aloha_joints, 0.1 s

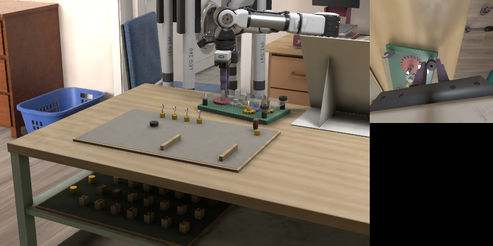R joints -34 91 79 134 -98 -97 25, 526 -182 62, 1 1 -100, -81 58 0, 23. Torso joints 602. Base. Camera 2338 -993 604, -89 33 -32, 35 94 -1
[-0.595, 1.597, 1.385, 2.341, -1.716, -1.694, 0.439, 0.21, 0.602, 0.000, 0.000, 0.000]

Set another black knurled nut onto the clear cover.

[-0.599, 1.569, 1.400, 2.346, -1.684, -1.698, 0.956, 0.00, 0.610, 0.000, 0.000, 0.000]
